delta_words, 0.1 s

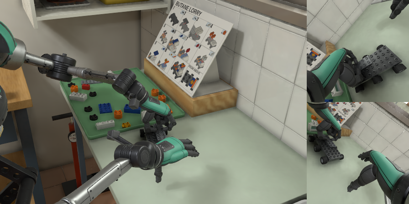R 61 608 725, 22 92 32, 68 -38 63, 96, tips 15 -12 123, 21 106 124, 4 106 125, -13 107 122, -28 104 102. L 29 642 926, 4 100 0, -99 4 -15, 8, tips 18 -31 105, 18 -63 107, 6 -45 63, -10 -43 57, -22 -41 51. Base. Camera 674, 1 49 87, 100 -1 0

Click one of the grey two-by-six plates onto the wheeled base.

R right 3 down 1 away 1 tipaway 0r500500500 L down 5 away 2 tipleft 2 close 8t500497500i501507499m500500500r500500500l500500500
